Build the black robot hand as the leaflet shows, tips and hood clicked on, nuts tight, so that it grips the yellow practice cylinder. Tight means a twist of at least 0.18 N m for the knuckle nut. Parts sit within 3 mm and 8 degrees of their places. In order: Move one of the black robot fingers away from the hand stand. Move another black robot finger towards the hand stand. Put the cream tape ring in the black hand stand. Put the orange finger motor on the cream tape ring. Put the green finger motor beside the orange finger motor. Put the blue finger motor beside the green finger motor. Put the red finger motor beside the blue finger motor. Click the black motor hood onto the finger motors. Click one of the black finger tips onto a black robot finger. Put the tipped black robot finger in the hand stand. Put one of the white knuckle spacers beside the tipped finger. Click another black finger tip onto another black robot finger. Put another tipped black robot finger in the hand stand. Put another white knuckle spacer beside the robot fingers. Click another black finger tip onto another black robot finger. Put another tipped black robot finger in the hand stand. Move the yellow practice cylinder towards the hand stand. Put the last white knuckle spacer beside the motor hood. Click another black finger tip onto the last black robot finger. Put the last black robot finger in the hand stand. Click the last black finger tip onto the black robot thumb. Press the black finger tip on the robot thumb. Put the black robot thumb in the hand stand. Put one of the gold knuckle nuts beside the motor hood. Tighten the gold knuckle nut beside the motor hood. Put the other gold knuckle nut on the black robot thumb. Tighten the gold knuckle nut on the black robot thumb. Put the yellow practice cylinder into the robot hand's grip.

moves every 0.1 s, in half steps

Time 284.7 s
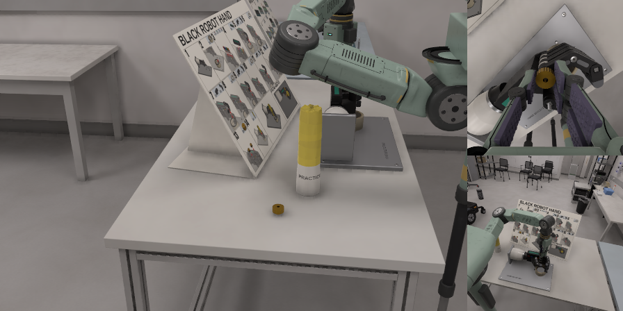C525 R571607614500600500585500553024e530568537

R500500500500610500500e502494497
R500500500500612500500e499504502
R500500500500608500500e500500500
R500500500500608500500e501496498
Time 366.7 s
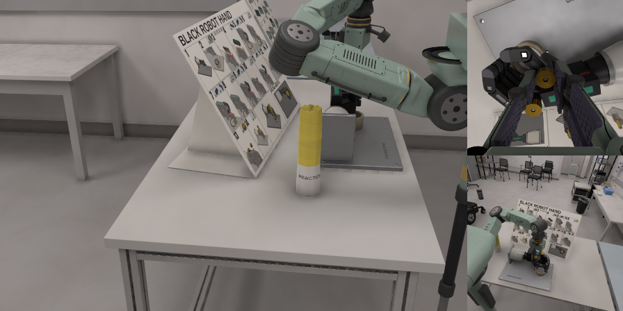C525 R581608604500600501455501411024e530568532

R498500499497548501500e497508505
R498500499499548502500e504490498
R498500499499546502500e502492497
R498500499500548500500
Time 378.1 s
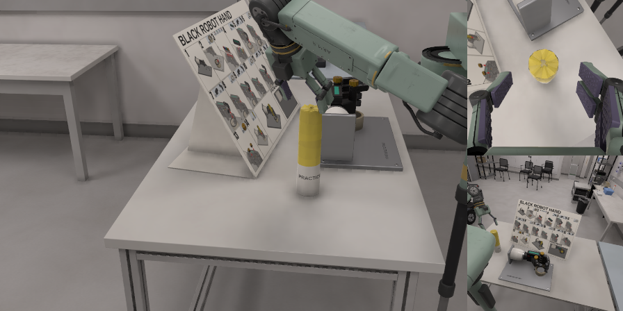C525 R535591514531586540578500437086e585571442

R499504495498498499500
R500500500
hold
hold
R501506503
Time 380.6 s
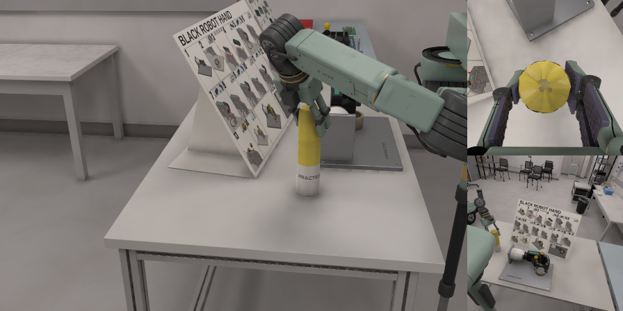C525 R540608522531587539578501437051e586578440

R500500500500500500490
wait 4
R500490500
R502476501
R504456509
R508440518
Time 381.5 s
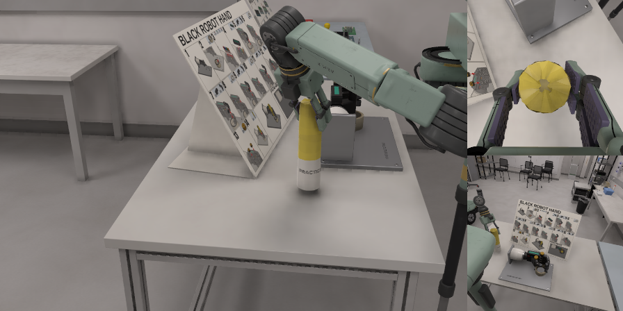C525 R540604522531587539578501437051e586575441

R517424535e489450519
R526414552e488440525
R533410570e481436533
R538408582e473438540
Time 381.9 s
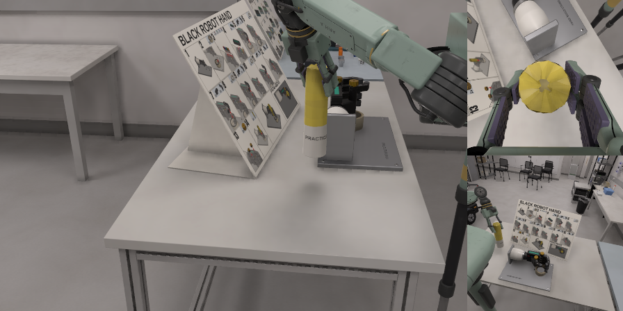C525 R545585533530587538578500437051e583563446

R539410585e452460544
R540410588e432478551
R540418588e423486557
R542428591e421486565
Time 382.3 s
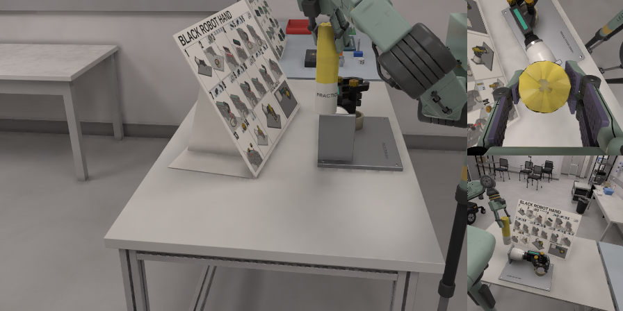C525 R553568550530587538578500437051e570555458

R547444599e411494578
R547464606e412498588
R551484612e411506601
R555496617e415510615
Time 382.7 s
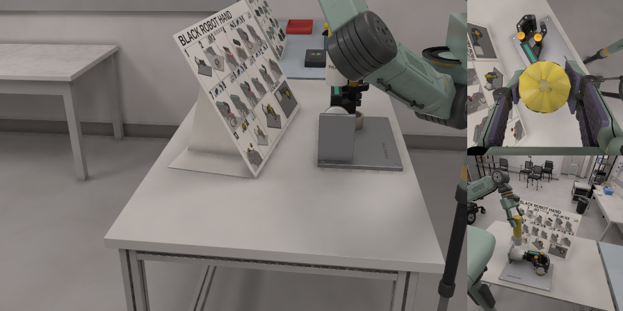C525 R564557575531587538578500437051e551554477

R556500620e425510625
R554502619e438508635
R551504615e451510636
R549510611e463514631
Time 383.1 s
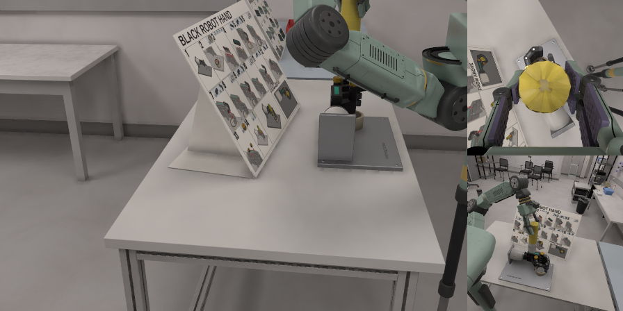C525 R576557601531587538578500437051e537555506

R539522589e478518603
R529530565e488514565
R515532539
R504526516
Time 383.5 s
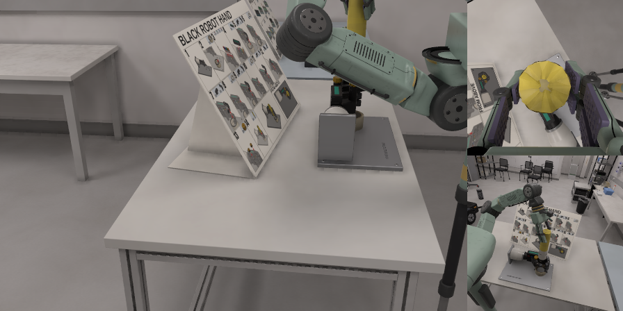C525 R583562616531587538578500437051e534558522

R500516504
hold
hold
hold
hold
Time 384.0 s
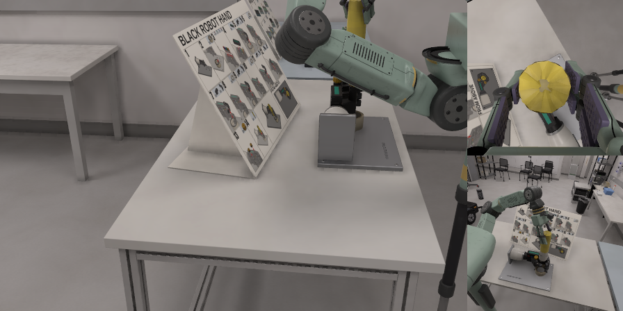C525 R583565616531587539578501437051e533559522

R498504499
R499510497
R501522498501500498500
R501534498
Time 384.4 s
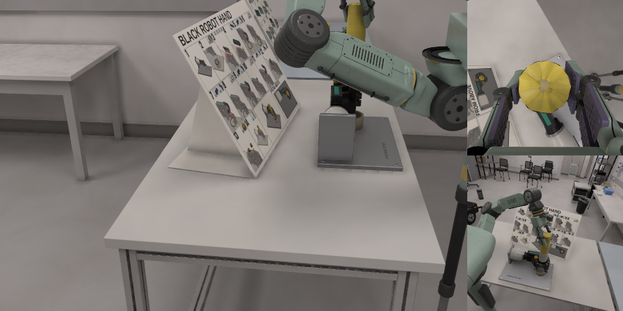C525 R583568616531587539578500437051e533560521

R499548497
R498558499
R500574500
R500584500
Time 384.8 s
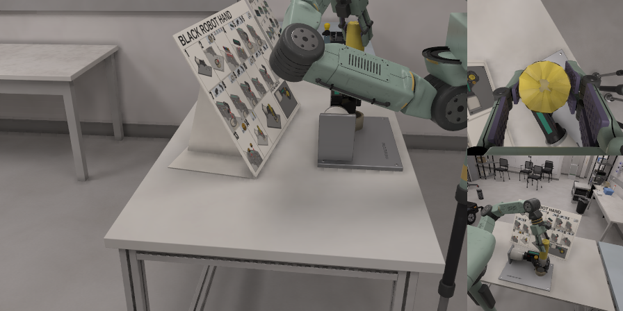C525 R583580616531586539578500437051e530567518

R500588500
R499586497
R499574497
R500558500
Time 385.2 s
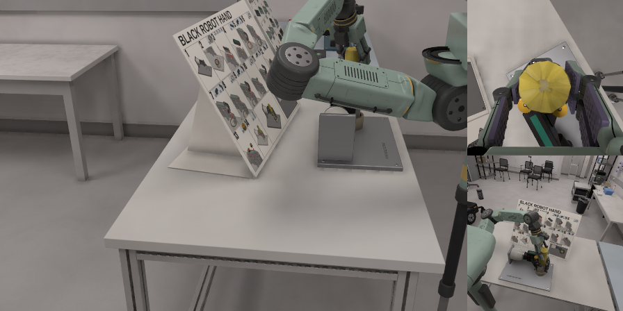C525 R583600616531586539578500437051e528576515

R500538500
R500520500
hold
hold
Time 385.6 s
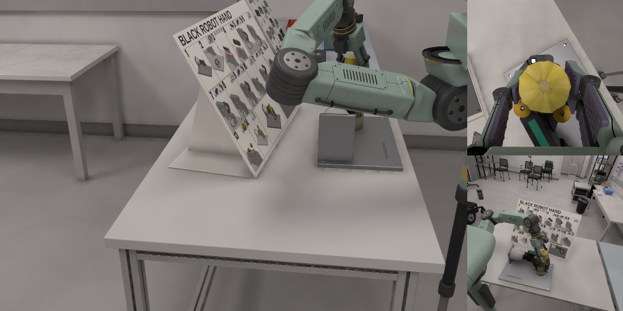C525 R583604616531587539578500437051e527579514

hold
R499502497
R499506497
R498504499
hold
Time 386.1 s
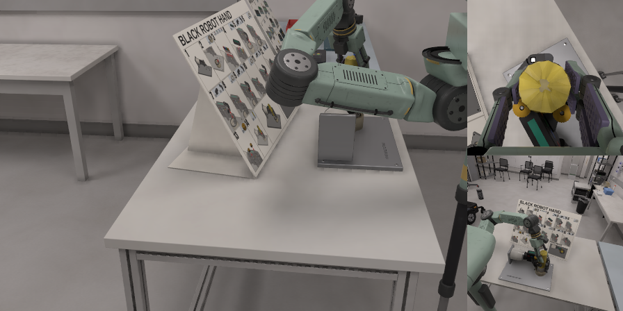C525 R583605616531586539578500437051e527579514

hold
hold
R500502500500500500521
hold
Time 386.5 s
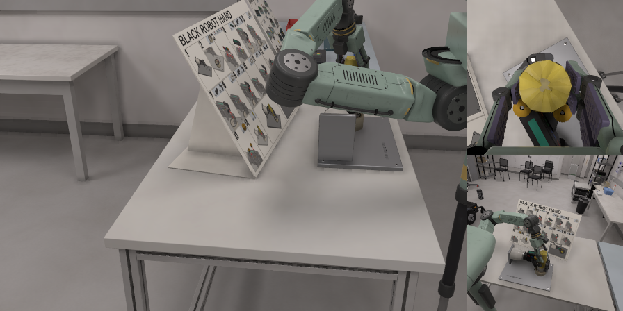C525 R583605616531586539578500437055e527579514

R500500500
hold
hold
hold
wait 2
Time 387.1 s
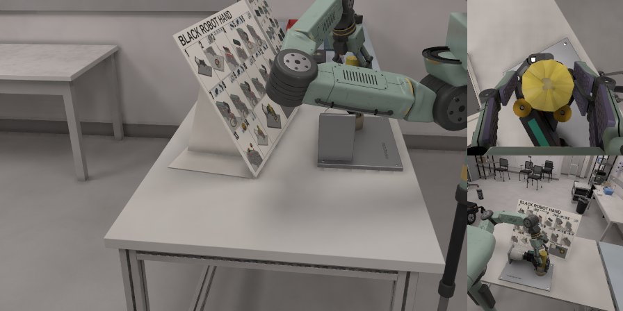C525 R583605616531586539578500437072e527579514

R498492496500500500513
R493482492
R487466486
R482452478
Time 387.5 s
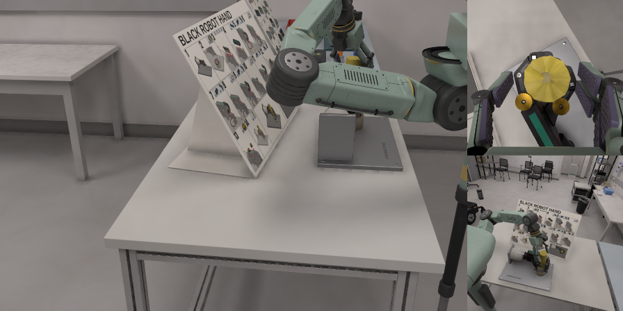C525 R582601614531586539578500437085e528578512

R482444476
R485440473
R503440479
R522442482
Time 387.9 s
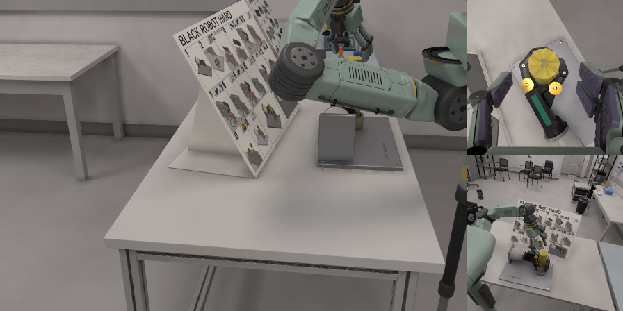C525 R579588608531586540578500437085e529574509

R540446486
R551452488
R543464493
R528478495
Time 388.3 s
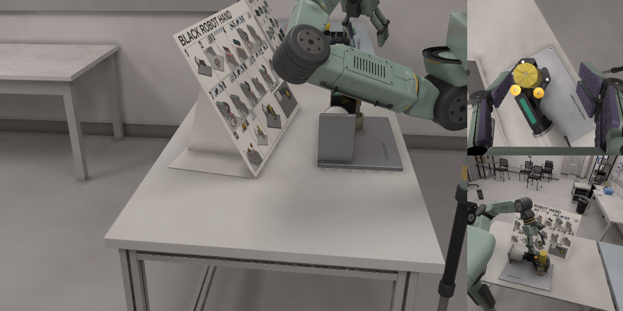C525 R588578606531587539578501437085e532565511

R514488499
hold
hold
hold
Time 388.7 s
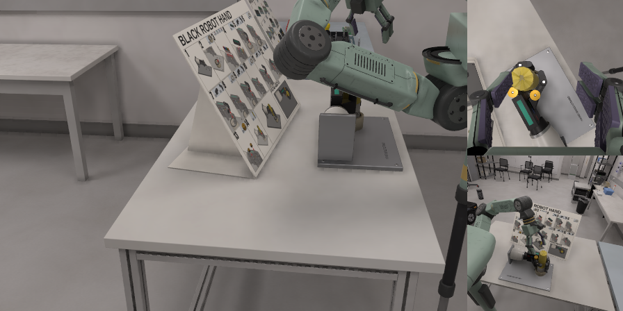C525 R590576606531587539578500437085e532564511

hold
hold
hold
hold
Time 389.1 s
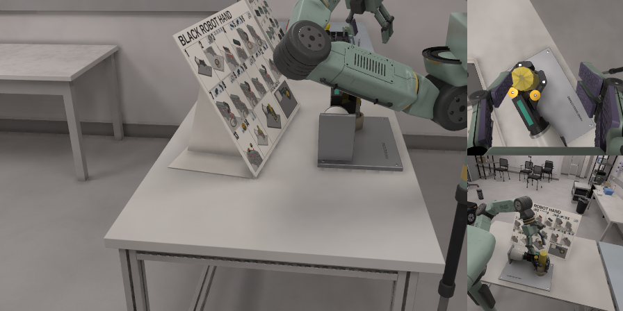C525 R590576606531586539578500437085e532564511

hold
hold
hold
hold
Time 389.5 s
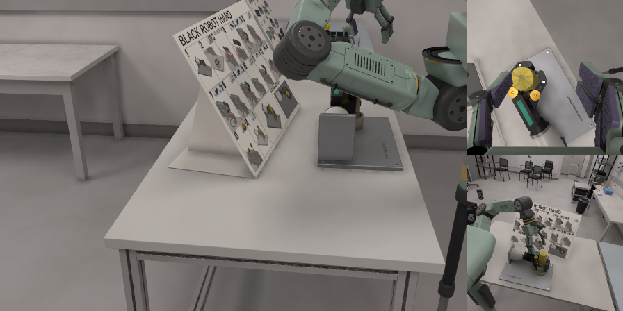C525 R590576606531586539578500437085e532564511

done
